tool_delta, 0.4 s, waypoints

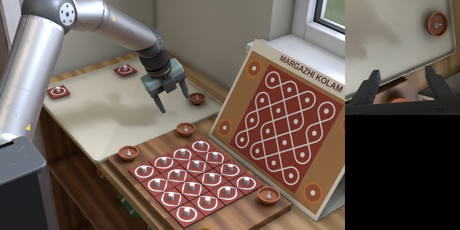R 1 769 1207, 30 93 22, 85 -36 38, 69. Camera 851, 0 56 83, 100 0 0

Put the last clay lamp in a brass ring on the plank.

R547570538515503573500
